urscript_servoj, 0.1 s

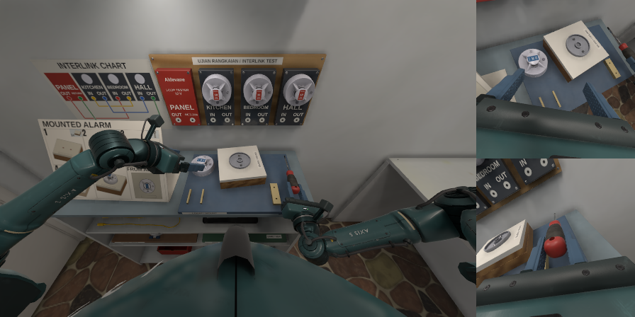R joints 60 46 -123 119 -42 -92 -46, 438 -202 877, 99 -4 -13, -7 -97 -22, 32. L joints 34 52 -36 129 -127 69 20, 463 155 994, 56 -42 -71, -59 -81 2, 105. Torso joints 420. Base. Head -1 45. Camera 111 -1 1351, 71 -1 -71, -1 -100 0
servoj([1.0438, 0.8094, -2.1521, 2.0704, -0.7398, -1.6110, -0.7954]) # right
rq_move(180) # right
servoj([0.5855, 0.9130, -0.6228, 2.2431, -2.2168, 1.2037, 0.3557]) # left
rq_move(12) # left
set_torso([0.420])
set_base([0.000, 0.000, 0.0000])
set_head([-0.0094, 0.7853])

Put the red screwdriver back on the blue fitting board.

servoj([0.9523, 0.7733, -2.1483, 1.9308, -0.8498, -1.6089, -0.9031]) # right
rq_move(255) # right
servoj([0.5832, 0.9133, -0.6237, 2.2426, -2.2192, 1.2011, 0.3553]) # left
set_torso([0.421])
